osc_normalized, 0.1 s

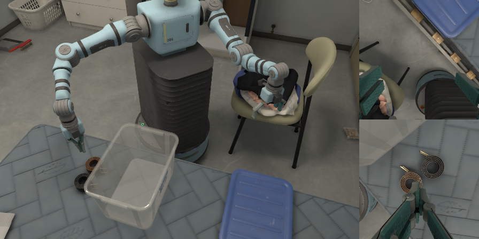R 285 -584 201, 12 2 -99, 15 -99 0, 0. L 552 211 299, 0 0 -100, 0 -100 0, 120. Camera 1195 -552 1216, -62 31 -72, 45 89 0

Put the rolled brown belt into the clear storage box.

[0.000, 0.007, -0.010, 0.000, 0.000, 0.000, 0.33, 0.000, 0.000, 0.000, 0.000, 0.000, 0.000, -1.00]
